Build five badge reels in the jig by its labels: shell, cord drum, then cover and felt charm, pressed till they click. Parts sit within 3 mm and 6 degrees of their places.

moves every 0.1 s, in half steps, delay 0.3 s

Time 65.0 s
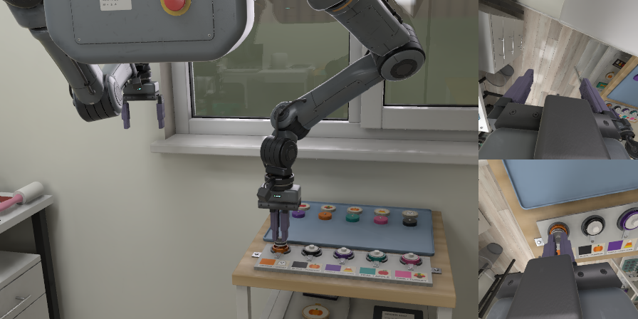C514 R522629559500600500596500471012e583518542 L430575649500600500599500486094e420539563

R500510500500498500514
R498508500
hold
hold
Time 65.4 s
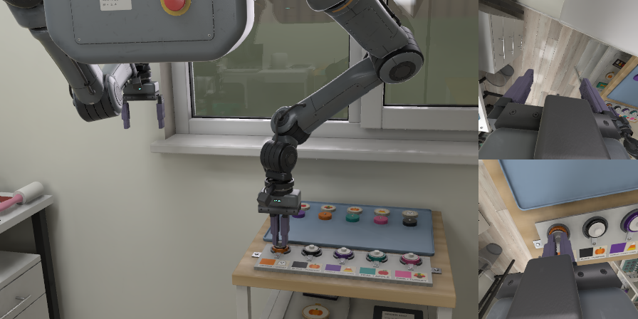C514 R522632559500600500596500471012e582519541 L430575649500600500599500486094e420539563

hold
hold
hold
hold
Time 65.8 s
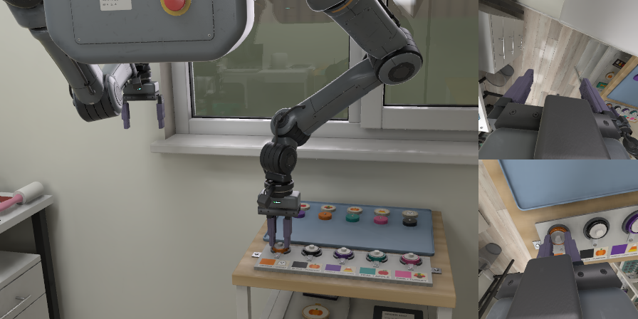C514 R522632559500600500596500472026e582520541 L430575649500600500599500486094e420539563

R500484500
R503472506500502500526
R510476533
R517486558
R523494577e487482529
R527500586
